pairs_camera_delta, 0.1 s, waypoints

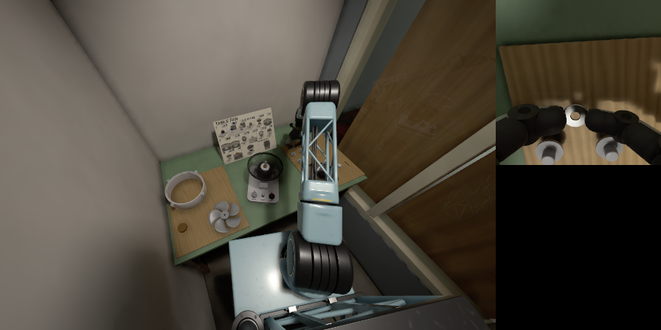R 345 -136 1234, 3 61 79, 95 -27 17, 16, tips 0 -23 158, 30 110 168, 0 16 161, -30 111 167. Base. Camera 1699, 0 -62 -78

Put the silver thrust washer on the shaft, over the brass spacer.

position x=-77 y=+22 z=-114 rotation rx=-0.5 ry=-3.0 rz=-3.5 grip=-15 thumb thumb_x=+0 thumb_y=+1 thumb_z=-1 index index_x=+0 index_y=+0 index_z=+0 middle middle_x=+0 middle_y=-3 middle_z=-1 ring ring_x=+0 ring_y=+1 ring_z=-1 | base forward=+0 left=+0 turn_left=+0.0
